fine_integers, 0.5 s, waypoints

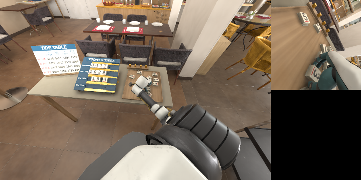R 404 -493 21, -24 -24 -94, 71 -71 0, 46, tips 15 16 124, 24 77 125, 6 78 125, -10 40 66, -22 39 60. Base. Head -40 50. Camera 64 -54 674, 47 -41 -78, -64 -77 2
40428,-49322,2144,27466,11344,-4792,4631,1513,1597,12387,2364,7692,12478,644,7765,12490,-978,4018,6643,-2160,3868,6001,0,0,0,-6976,8719

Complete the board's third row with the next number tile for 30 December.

40371,-49247,2106,27474,11351,-4795,3689,1513,2096,12387,2326,7147,12527,644,7311,12591,-983,4010,6582,-2129,3875,6028,19,1,-3,-6951,8702
